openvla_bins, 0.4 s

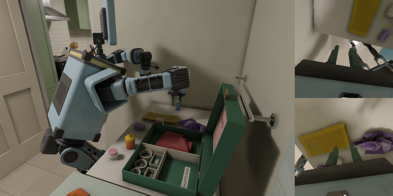R 197 44 1157, 0 93 37, 93 14 -34, 35. L -11 -99 1270, 1 93 36, -34 34 -88, 31. Base. Camera 1389, 0 -93 -36

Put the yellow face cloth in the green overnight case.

132 174 148 128 124 126 88 128 128 128 128 128 128 72 128 128 128
